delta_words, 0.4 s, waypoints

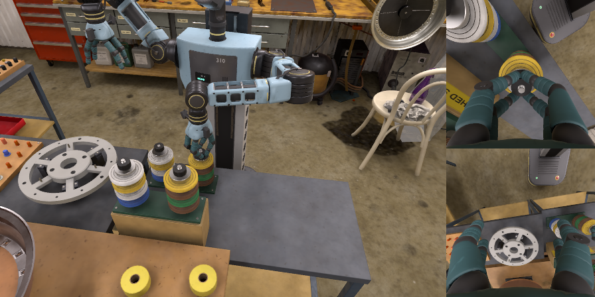R -401 442 949, 0 100 0, 96 0 -29, 112, tips 19 -66 131, 19 66 131, -19 66 131, -19 -66 131. L -74 661 720, 0 100 0, 77 0 64, 0, tips 20 7 129, 19 -8 130, -19 -9 130, -19 11 131. Base. Camera 1610, 0 67 74, 100 -1 0

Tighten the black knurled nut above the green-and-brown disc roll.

R right 0 tipaway 0 L right 1 up 1 cw 21 open 27t499516502i500485501m500486501r500512500 B500500500
